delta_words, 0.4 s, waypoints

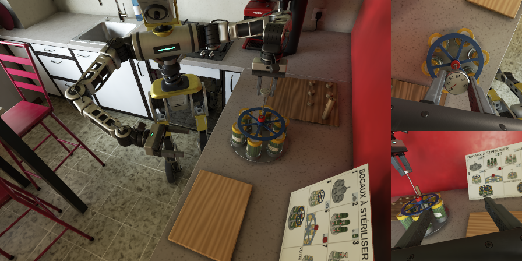R -108 615 528, 98 11 -14, -14 0 -99, 95. L 202 557 695, -4 99 -13, -95 0 32, 38. Base. Camera 1725, -7 73 68, 99 10 0

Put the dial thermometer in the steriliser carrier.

L right 1 down 64 away 3 tipaway 0 close 13 B500500500
